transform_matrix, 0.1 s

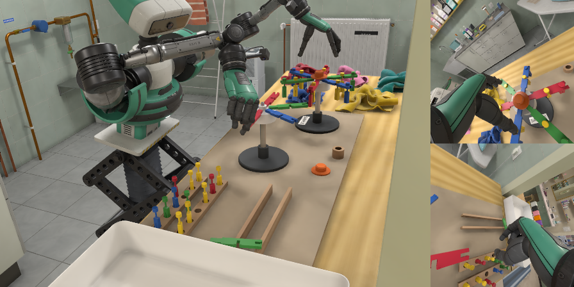R 483 -253 213, -21 -17 -96, 78 -62 -6, 11, tips 15 28 125, 15 66 126, 7 43 74, -10 40 66, -21 39 59. L 562 274 266, 0 -1 -100, -98 -18 0, 96, tips 15 12 123, 21 -106 124, 4 -106 125, -13 -107 122, -28 -104 102. Base. Camera 851 -1135 640, -40 80 -44, 91 42 -7
right matrix: 0.589 0.781 -0.206 0.483 0.765 -0.621 -0.170 -0.253 -0.261 -0.058 -0.964 0.213; gripper: 0.011; thumb: 0.015 0.028 0.125; index: 0.015 0.066 0.126; middle: 0.007 0.043 0.074; ring: -0.010 0.040 0.066; little: -0.021 0.039 0.059
left matrix: 0.178 -0.984 0.002 0.562 -0.984 -0.178 -0.007 0.274 0.007 0.000 -1.000 0.266; gripper: 0.096; thumb: 0.015 0.012 0.123; index: 0.021 -0.106 0.124; middle: 0.004 -0.106 0.125; ring: -0.013 -0.107 0.122; little: -0.028 -0.104 0.102
base: 0.000 0.000 0.000

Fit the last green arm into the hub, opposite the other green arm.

right matrix: 0.680 0.700 -0.217 0.489 0.683 -0.713 -0.158 -0.302 -0.265 -0.041 -0.963 0.194
left matrix: 0.178 -0.984 0.002 0.562 -0.984 -0.178 -0.007 0.274 0.007 -0.001 -1.000 0.266
